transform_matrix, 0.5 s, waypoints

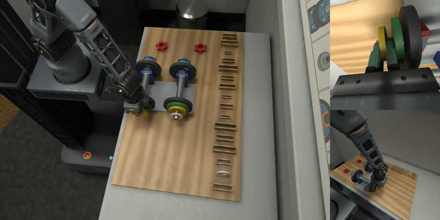R 352 -143 122, 0 0 -100, 3 100 0, 10. Base. Camera 575 -585 1006, -12 45 -89, 99 12 -7
matrix: -1.000 0.029 -0.005 0.352 0.029 1.000 -0.001 -0.143 0.005 -0.001 -1.000 0.122; gripper: 0.010
base: 0.000 0.000 0.000

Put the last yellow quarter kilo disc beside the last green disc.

matrix: -1.000 0.030 -0.005 0.352 0.030 1.000 0.000 -0.140 0.005 0.000 -1.000 0.121; gripper: 0.026
